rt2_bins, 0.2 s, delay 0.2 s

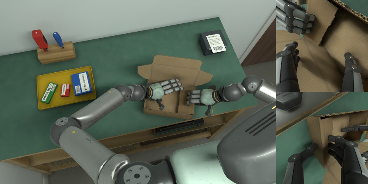R 429 -122 884, 27 48 -83, 32 77 55, 28, tips 0 -22 144, 23 24 146, 0 24 146, -23 23 146. L 498 -16 897, 13 -76 -63, -10 63 -77, 126, tips 0 75 145, 23 -73 147, 0 -73 147, -23 -73 147. Base. Camera 48 245 2004, 40 -9 -91, -22 -98 0

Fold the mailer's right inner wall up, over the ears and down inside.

0 127 129 123 103 138 129 188 128 126 128 128 130 128 128 130 128 128 130 128 128 128 128 128 128 128 0 128 127 127 128 128 128 128 128 128 128 128 128 128 128 128
